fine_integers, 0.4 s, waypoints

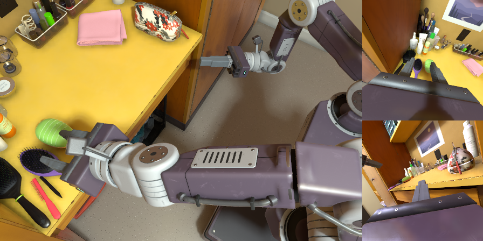R 526 -167 849, 77 63 12, 64 -75 -18, 0. L 597 346 1063, 83 9 -56, 11 -99 1, 48. Camera 321 419 1584, 19 -43 -88, -86 -51 7
52569,-16736,84881,-16920,-4391,-17941,0,59722,34623,106340,-27260,-1622,-14591,4829

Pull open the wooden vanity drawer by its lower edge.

54798,-16410,80326,-15188,-2750,-20262,0,60511,34651,106339,-26986,-1956,-14766,4829
